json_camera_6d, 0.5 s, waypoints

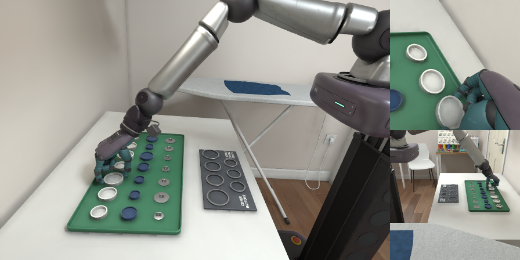R -230 133 628, -8 90 44, -85 17 -51, 32, tips 15 16 124, 15 81 126, 6 44 74, -10 40 66, -21 39 60. Camera 433, 8 -89 -44
{"arm": {"position": [-0.230, 0.133, 0.628], "rotation": [0.527, 0.412, -0.743, -0.846, 0.168, -0.507], "gripper": 0.032, "thumb": [0.015, 0.016, 0.124], "index": [0.015, 0.081, 0.126], "middle": [0.006, 0.044, 0.074], "ring": [-0.010, 0.040, 0.066], "little": [-0.021, 0.039, 0.060]}}

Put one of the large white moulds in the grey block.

{"arm": {"position": [-0.230, 0.132, 0.627], "rotation": [0.527, 0.412, -0.743, -0.846, 0.169, -0.506], "gripper": 0.015, "thumb": [0.015, 0.025, 0.123], "index": [0.016, 0.071, 0.124], "middle": [0.006, 0.044, 0.070], "ring": [-0.010, 0.040, 0.062], "little": [-0.021, 0.040, 0.055]}}
